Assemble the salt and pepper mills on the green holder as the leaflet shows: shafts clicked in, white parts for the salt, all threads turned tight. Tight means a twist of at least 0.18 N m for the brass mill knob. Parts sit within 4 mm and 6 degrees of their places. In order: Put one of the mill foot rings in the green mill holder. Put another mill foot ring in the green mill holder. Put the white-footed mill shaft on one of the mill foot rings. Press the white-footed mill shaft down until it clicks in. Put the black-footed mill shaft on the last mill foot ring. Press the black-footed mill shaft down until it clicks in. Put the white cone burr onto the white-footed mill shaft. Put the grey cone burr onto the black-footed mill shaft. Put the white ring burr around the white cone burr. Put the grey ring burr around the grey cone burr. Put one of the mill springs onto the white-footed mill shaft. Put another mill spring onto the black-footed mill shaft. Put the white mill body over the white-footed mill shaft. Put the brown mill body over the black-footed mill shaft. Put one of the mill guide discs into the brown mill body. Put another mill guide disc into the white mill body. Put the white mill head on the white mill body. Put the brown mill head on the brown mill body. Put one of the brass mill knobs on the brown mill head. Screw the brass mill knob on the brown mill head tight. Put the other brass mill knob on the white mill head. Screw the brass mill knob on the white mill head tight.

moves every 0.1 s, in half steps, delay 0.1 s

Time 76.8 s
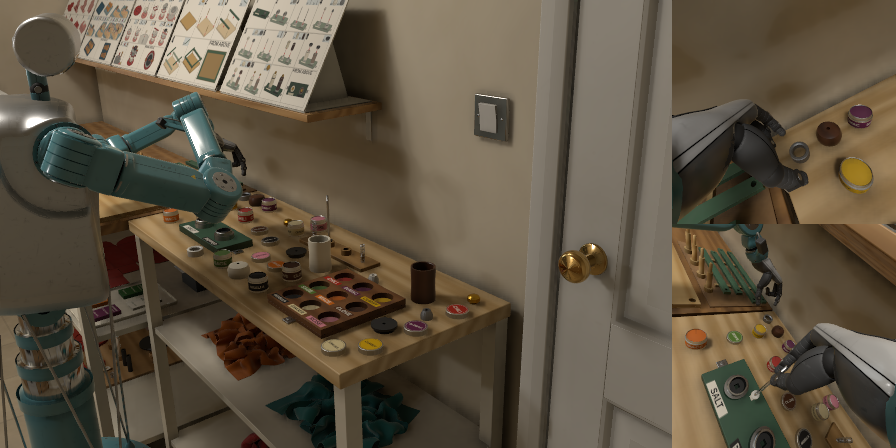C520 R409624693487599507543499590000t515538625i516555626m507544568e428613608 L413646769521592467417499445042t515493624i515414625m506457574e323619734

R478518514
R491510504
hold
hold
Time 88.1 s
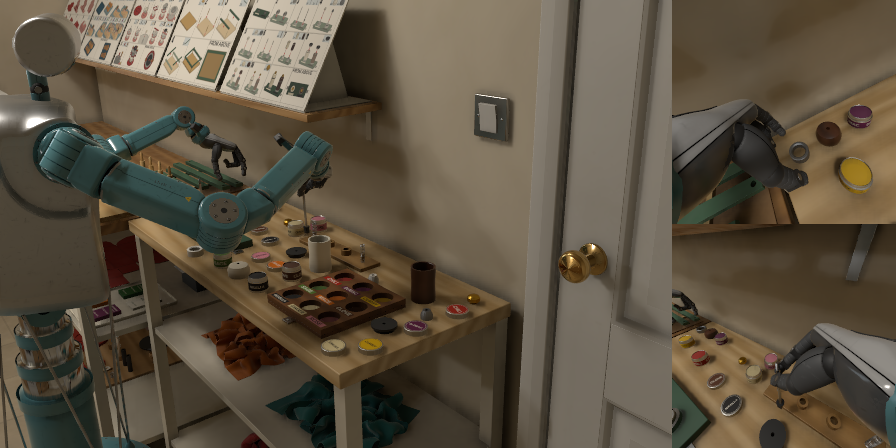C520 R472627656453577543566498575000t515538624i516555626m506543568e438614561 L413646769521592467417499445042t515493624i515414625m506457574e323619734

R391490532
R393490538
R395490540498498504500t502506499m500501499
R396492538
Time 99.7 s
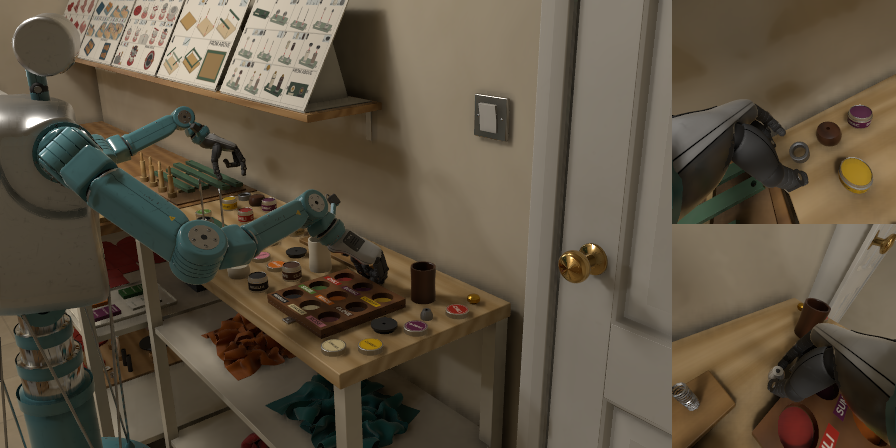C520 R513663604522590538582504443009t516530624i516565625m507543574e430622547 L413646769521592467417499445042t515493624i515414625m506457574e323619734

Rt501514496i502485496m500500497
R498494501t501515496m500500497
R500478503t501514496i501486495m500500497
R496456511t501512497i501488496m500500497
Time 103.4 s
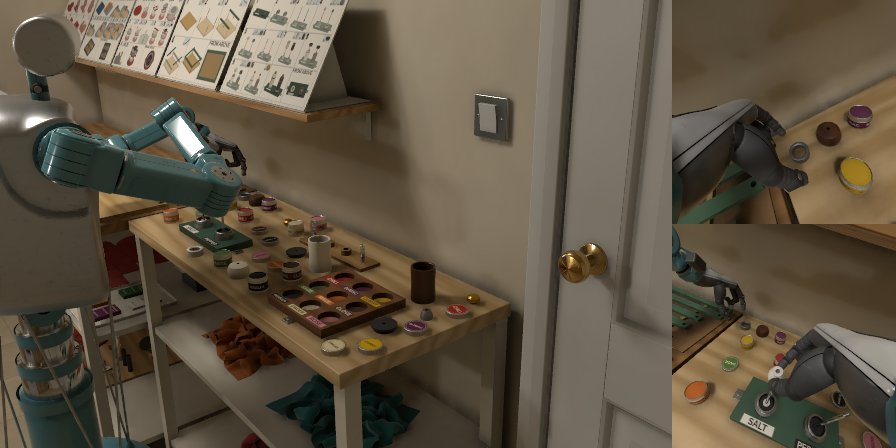C520 R404623696473590534583505555009t516531624i516565625m507545563e429611609 L413646769521592467417499445042t515493624i515414625m506457574e323619734

R500502497
R500504497
R500506497
R500508497
R499510498
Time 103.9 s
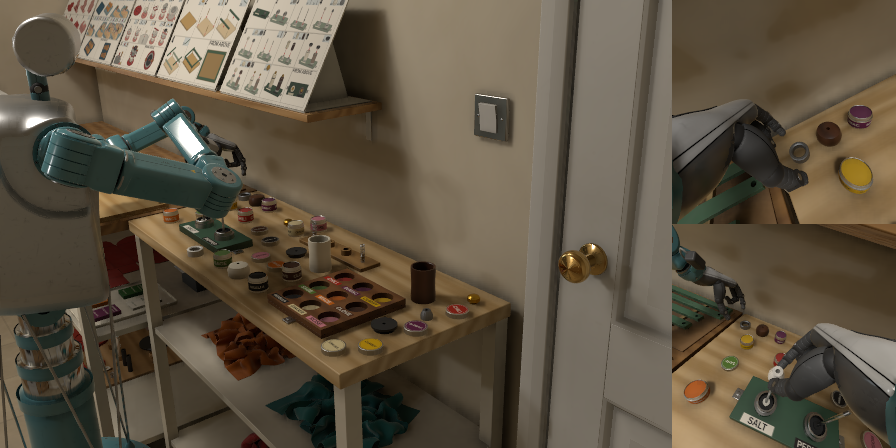C520 R404624696473590534583505555009t516531624i516565625m507544564e430611608 L413646769521592467417499445042t515493624i515414625m506457574e323619734

R500512500
R500520500
R500530500
R500544500
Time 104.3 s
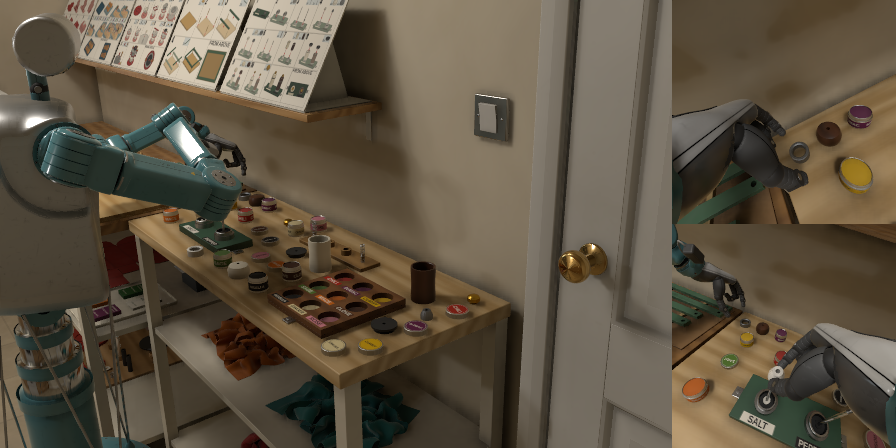C520 R404627696473590534583505555009t516531624i516565625m507544564e429613607 L413646769521592467417499445042t515493624i515414625m506457574e323619734

R500558500
R500570500
R500572500e493530478
R502568499
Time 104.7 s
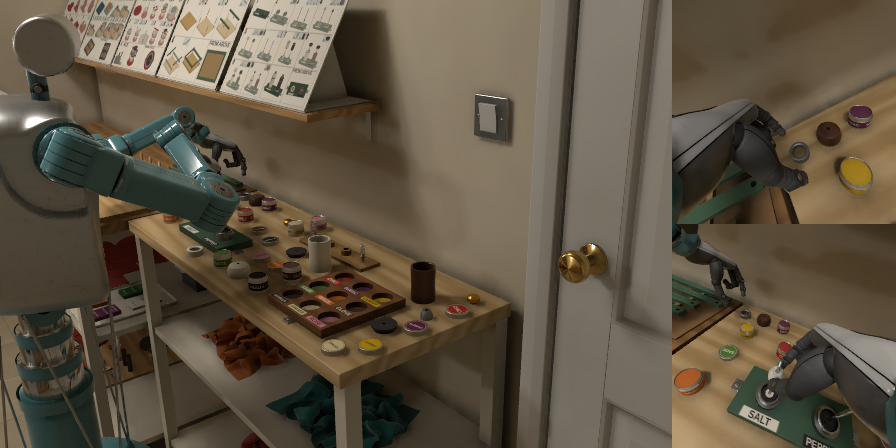C520 R404639696473590534583505555009t516531624i516565625m507544564e428619604 L413646769521592467417499445042t515493624i515414625m506457574e323619734

R500560500
R500546500
R500530500
R500514500
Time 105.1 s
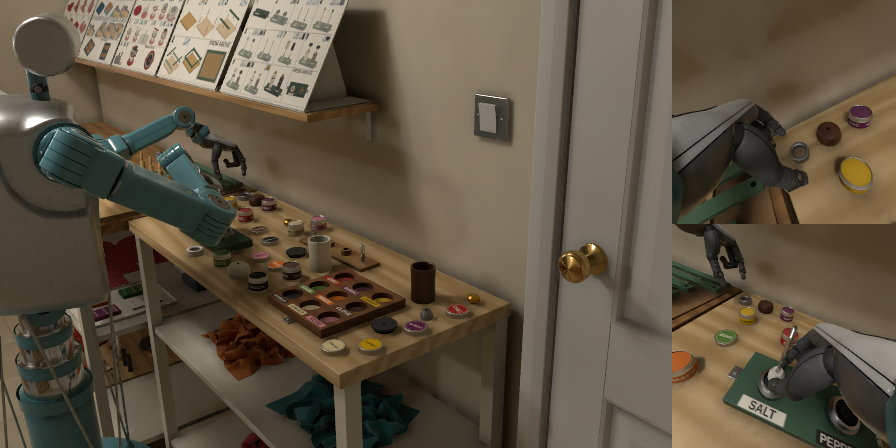C520 R404651696473590534583505555009t516531624i516565625m507544564e426624600 L413646769521592467417499445042t515493624i515414625m506457574e323619734

R500504500
hold
hold
Rt500503499i500497499
R500498500t500499500i500499500
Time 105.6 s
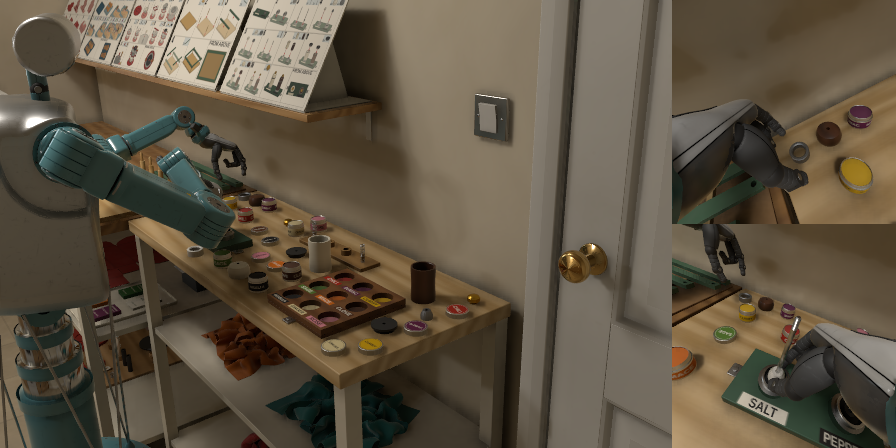C520 R404653696473590534583505555009t516531624i516565625m507544564e425625600 L413646769521592467417499445042t515493624i515414625m506457574e323619734

Ri500501500
R502494499t500499500i500502500
R507478492t500498500i500503500
R514456482t500495500i500504500m500500501
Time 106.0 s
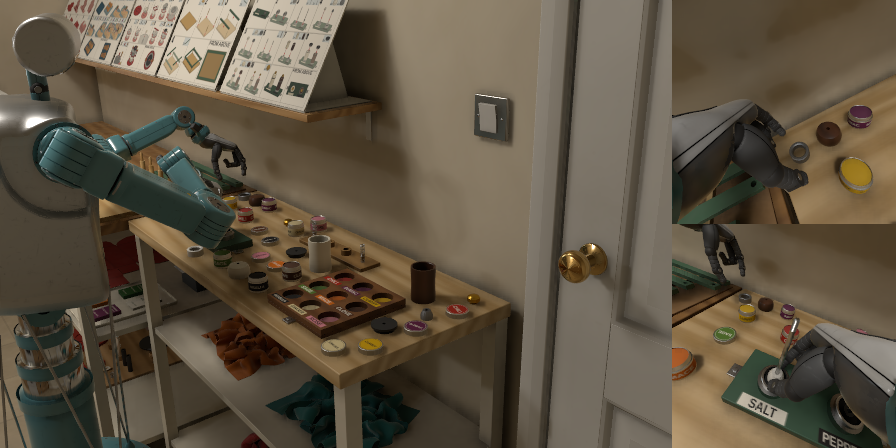C520 R404652695473590534583505555011t515529624i516566625m507544564e425625600 L413646769521592467417499445042t515493624i515414625m506457574e323619734

R521432472t500490500i500509500m500499505e529468485
R525418461t500491500i500507500m500499507e536460481
R534412449500502500500m500499507e538458471
R541416441500504500500m499500505
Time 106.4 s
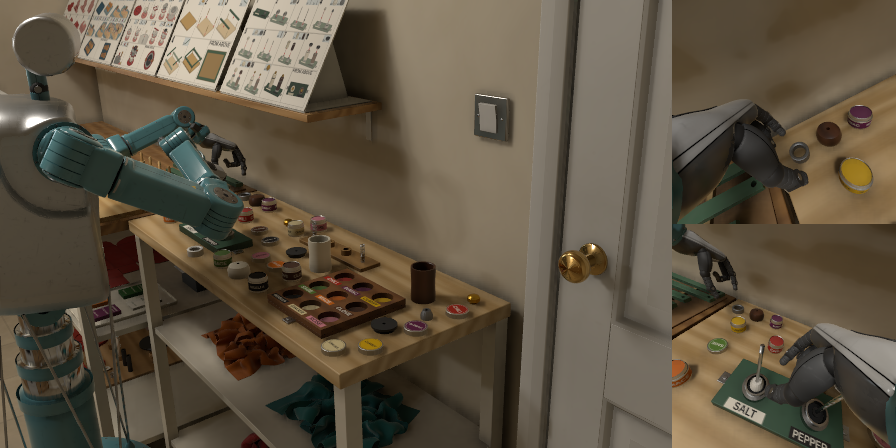C520 R409637689473590534583504555024t515520624i516574625m507543569e431619597 L413646769521592467417499445042t515493624i515414625m506457574e323619734

R551424434500508500500m499500504
R557438427498512501500
R565452421498514501500
R571466419500516500500e523476418
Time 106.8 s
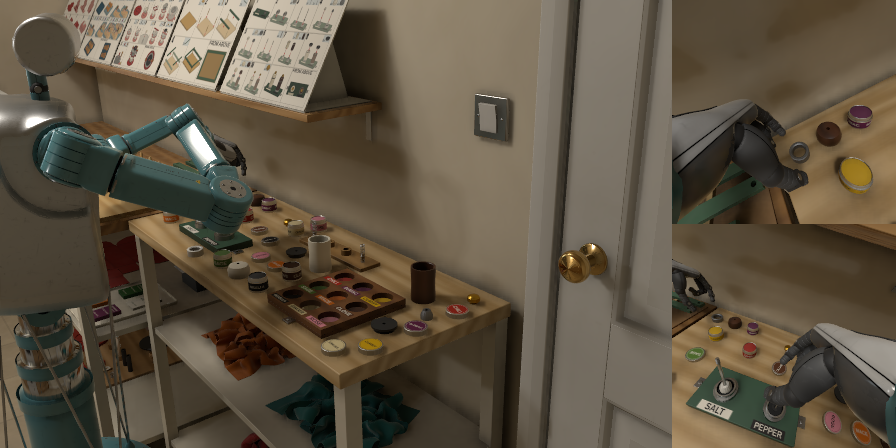C520 R420623674475590536587505549025t515519624i516575625m506543574e438613587 L413646769521592467417499445042t515493624i515414625m506457574e323619734

R576480418500516500500
R577490416500518500500
R577500416498520501500
R578506418497520500500
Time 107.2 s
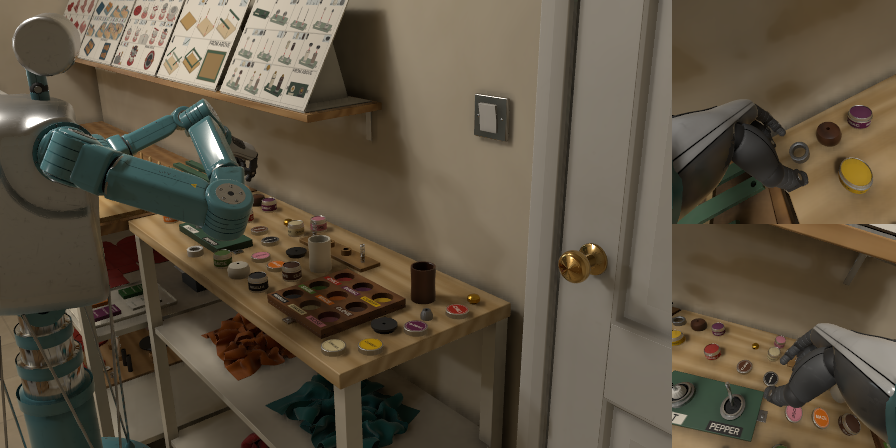C520 R436619657480590539593504538025t515519624i516575625m506543574e441609568 L413646769521592467417499445042t515493624i515414625m506457574e323619734

R578510421499520498500
R577516419500522500500
R578520418500522500500e476480412
R580522420500524500500e476476418
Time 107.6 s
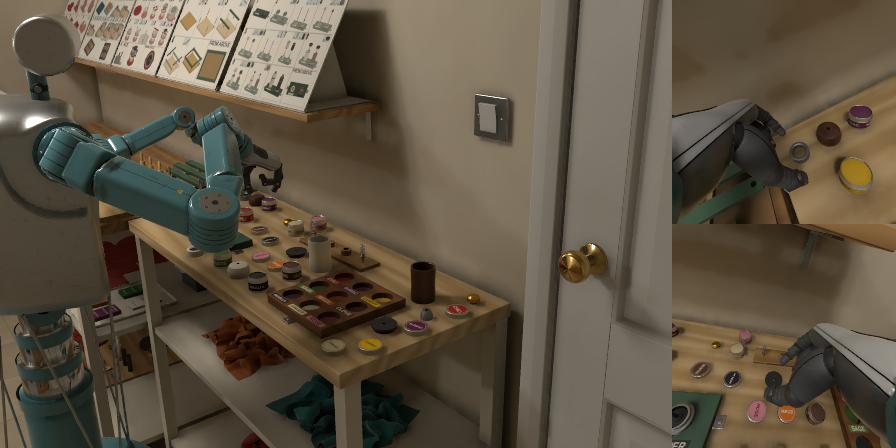C520 R453621640486590542597505523025t515519624i516575625m506543574e439607549 L413646769521592467417499445042t515493624i515414625m506457574e323619734

R578524421500524500500
R576526422500524500500
R576526422499522498500
R577528419499522498500
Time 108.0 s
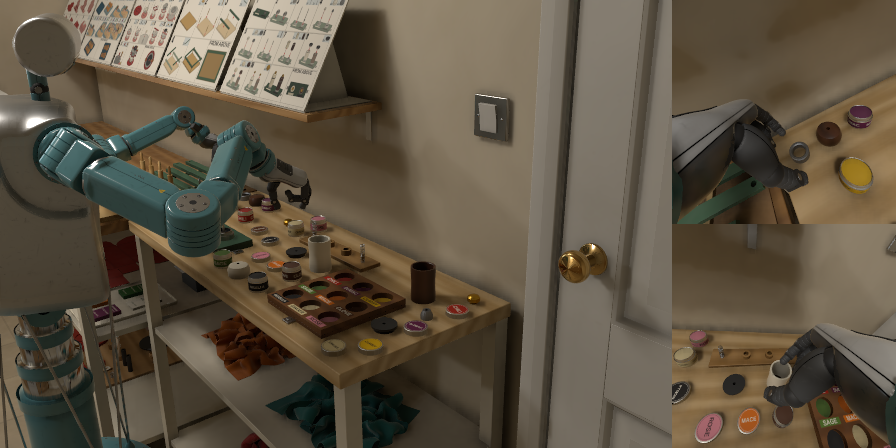C520 R470626623493590543600505506025t515519624i516575625m506543574e433603533 L413646769521592467417499445042t515493624i515414625m506457574e323619734

R577530419500524500500
R575528420500524500500
R575530420499524498500
R575530420499522498500
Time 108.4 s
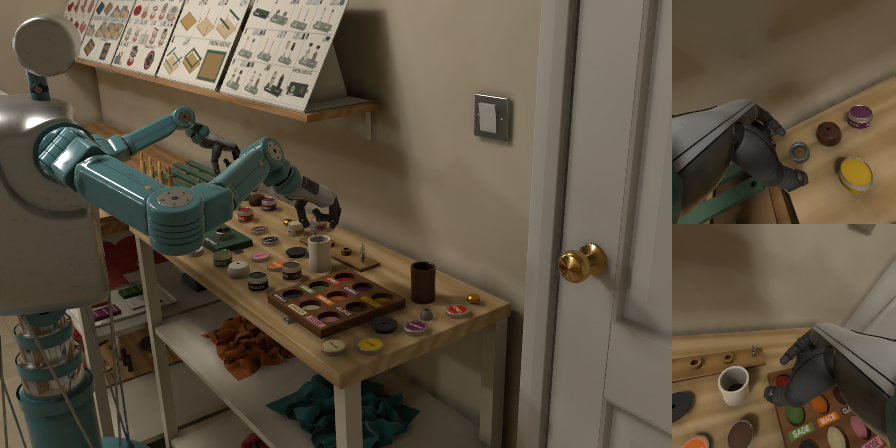C520 R486632606500590544599505490025t515519624i516575625m506543574e428598524 L413646769521592467417499445042t515493624i515414625m506457574e323619734

R575530420500522500500
R575530420500522500500
R572530420499520498500
R572530420499520498500
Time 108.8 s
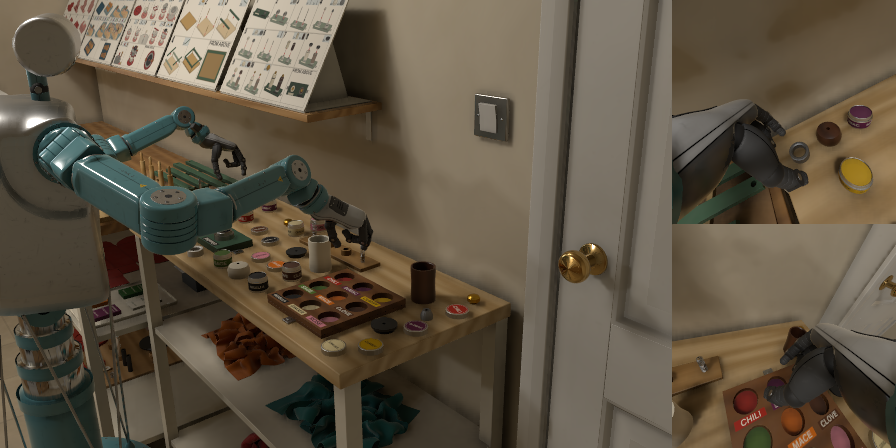C520 R503639590507590543597505474025t515519624i516575625m506543574e426597521 L413646769521592467417499445042t515493624i515414625m506457574e323619734

R574528419500518500500e506504508
R574530419500518500500
R573528417499516498500
R570530420499514498500
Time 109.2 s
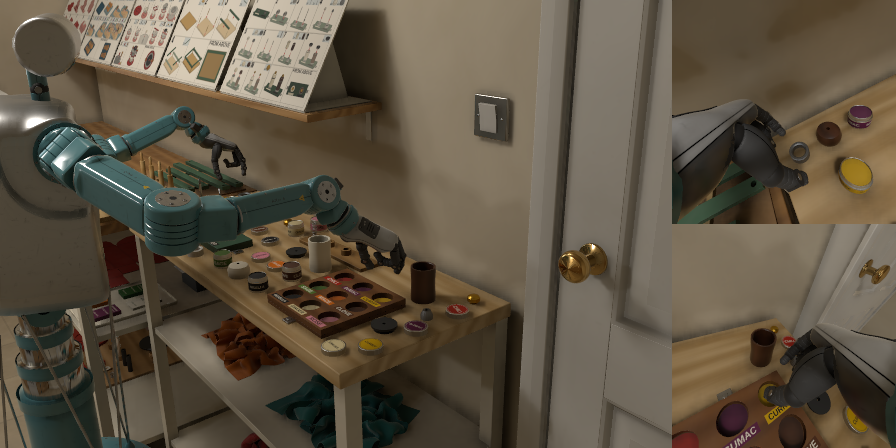C520 R519645572512590542592505462025t515519624i516575625m506543574e427598522 L413646769521592467417499445042t515493624i515414625m506457574e323619734

R567526427499512498500
R560526437500508500500
R545526456
R531524474499502498500
